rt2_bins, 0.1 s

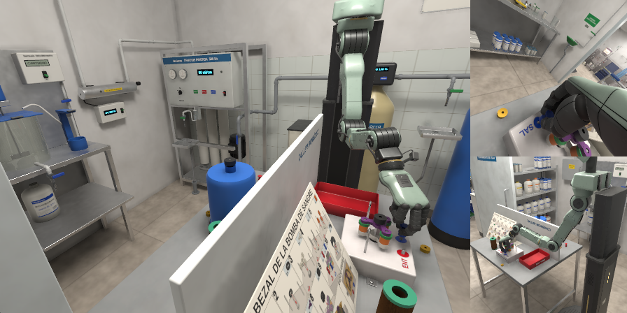R 683 239 107, 4 3 -100, 87 49 5, 5, tips 19 44 148, 31 67 150, 7 69 150, -13 51 67. Base. Camera 1381 85 576, -80 -46 -38, -47 88 -5

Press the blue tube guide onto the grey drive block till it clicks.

0 128 128 126 129 128 128 255 128 128 128 128 128 128 128 128 128 128 128 128 128 128 128
